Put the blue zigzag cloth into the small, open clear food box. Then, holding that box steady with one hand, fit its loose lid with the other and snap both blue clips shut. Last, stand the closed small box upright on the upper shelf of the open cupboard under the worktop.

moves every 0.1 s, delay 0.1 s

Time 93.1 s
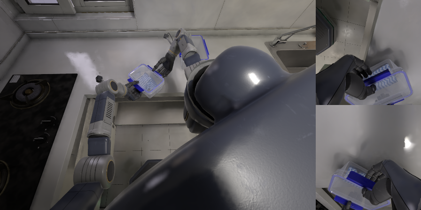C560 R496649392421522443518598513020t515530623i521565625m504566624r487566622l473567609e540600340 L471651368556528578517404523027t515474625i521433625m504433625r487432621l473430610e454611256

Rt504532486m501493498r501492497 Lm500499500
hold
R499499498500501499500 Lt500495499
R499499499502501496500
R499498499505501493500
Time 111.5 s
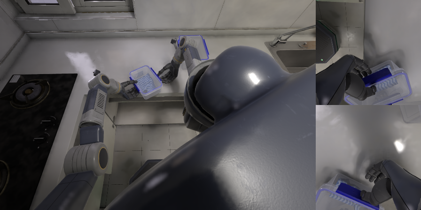C560 R504657389417541463537591517031t515524624i521570625m504570625r487571621l473573609e547614325 L468652369570530565522405520032t515477625i521430625m504429625r487429621l473427610e450603263

R497501497t500498500
R497501497500500500500t500497500 L502503498499501500500
hold
hold
R502496499t500491501i500505500m500506500r500505500l500505500 Lt500492498
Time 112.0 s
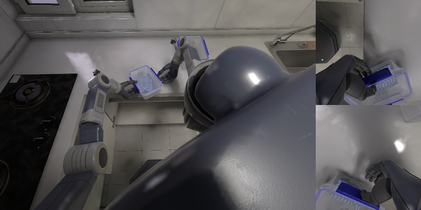C560 R504657389416541464537591517030t515525624i521570625m504570625r487571621l473573609e546614325 L468652369570530564522405520032t515477625i521430625m504429625r487429621l473427610e450603263

R507490499499501501500t500480500i500513500m500514500r500513500l500513500
R511484493499506502500t500469499i500521500m500520500r501516501l500520498
R513482486499511504500t500468497i500525500m500522500r500521500l499522495
R515486478499514505500t500482499i500517500m500520500r500521500l499517494 L502502498
R516490474499517506500t500494500i500509500
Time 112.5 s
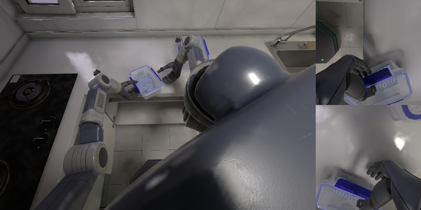C560 R508651386412538471536593512079t515497624i521591626m504590625r488587622l473592608e549617320 L468652368570530564522405520033t515477624i521430625m504429625r487429621l473427610e450603263

R516495472500518507500i500504500
R516498470500518506500t500502501i500503500
R515500469500518506500
R515500470500518506500
R514500471500518506500
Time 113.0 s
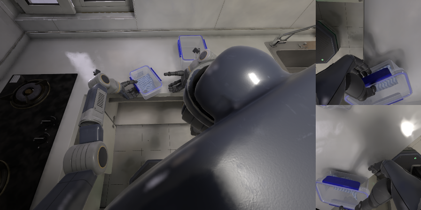C560 R516648372404527503527596501096t515491624i521603625m504602625r487602622l472602603e544628296 L468652369570530564522405520032t515477624i521430625m504429625r487429621l473427610e450603264

R510501472500518506500
R499503475501518505500
R487507478501518504500 Lt501492499
R478510481501518504500e459494458
R473511483502518504500
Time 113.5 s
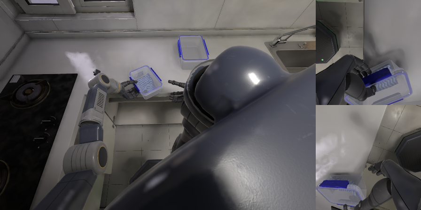C560 R518649359409518537517598494096t515491624i521603625m504602625r487603622l472602603e524632275 L468652369570530564522405520032t515477624i521430625m504429625r487429621l473427610e450602264

R471512484502518504500
R472511486502518503500
R474509487502515503500
R478508488502513503500e471476470
R482507490501511502500e475478478 Lt500491499
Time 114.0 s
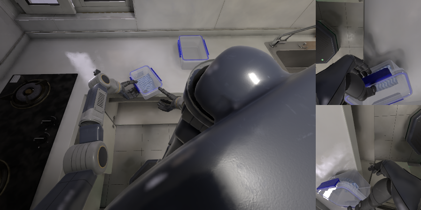C560 R504655353425510565508600494096t515491624i521603625m504602625r487603622l472602603e504622251 L468652369570530564522405520033t515477624i521430625m504429625r487429621l473427610e450602264

R486505493501509501500
R493502496501505501500
hold
hold
R500500500
